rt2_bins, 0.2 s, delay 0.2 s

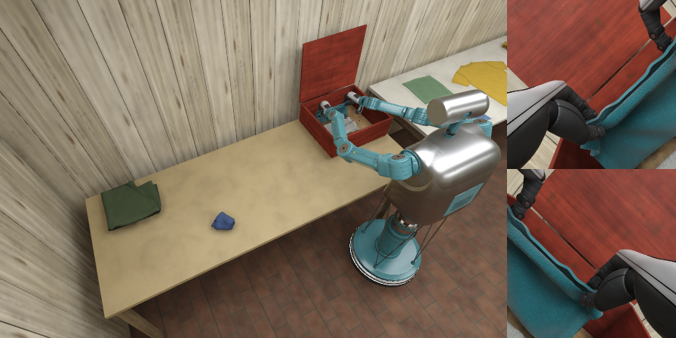R 766 -48 949, 50 6 -86, 86 9 51, 3, tips 15 35 125, 18 54 126, 5 53 127. L 769 134 950, 50 -7 -86, -85 12 -51, 4, tips 16 -32 125, 20 -51 126, 4 -52 125. Base. Camera -440 1144 2299, 57 -24 -78, -43 -90 -4

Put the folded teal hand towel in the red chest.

0 128 128 125 128 127 128 255 128 128 128 128 128 128 128 128 128 128 128 125 128 127 128 255 128 128 128 128 128 128 128 128 128 128 128 128
